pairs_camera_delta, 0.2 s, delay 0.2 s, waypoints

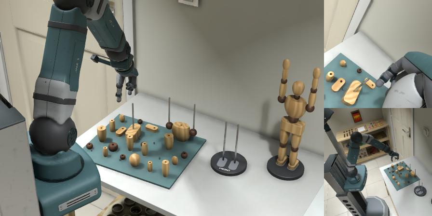R -128 -46 1859, -16 87 46, 47 -35 81, 35, tips 15 12 124, 15 81 125, 6 44 75. Camera 1194, 0 -84 -54

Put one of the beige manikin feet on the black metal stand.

position x=-18 y=+32 z=+94 rotation rx=+4.3 ry=-0.4 rz=-0.8 grip=-1 thumb thumb_x=+0 thumb_y=+0 thumb_z=+0 index index_x=+0 index_y=+0 index_z=+0 middle middle_x=+0 middle_y=+0 middle_z=-1
